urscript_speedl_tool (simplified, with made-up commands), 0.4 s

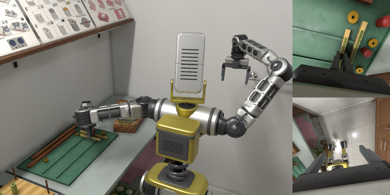R 462 526 1340, 0 100 0, 90 0 -44, 110. L -358 927 1431, 0 100 0, 41 0 91, 11. Base. Camera 960, 0 42 91, 100 1 0

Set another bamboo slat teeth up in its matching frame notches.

right: speedl(in_tool([0.000, 0.000, 0.000, 0.00, 0.00, 0.00]), a=5)
right: rq_move(0)
left: speedl(in_tool([-0.008, 0.016, -0.097, 0.00, 0.00, -0.02]), a=5)
left: rq_move(255)
set_base([0.000, 0.000, 0.000])
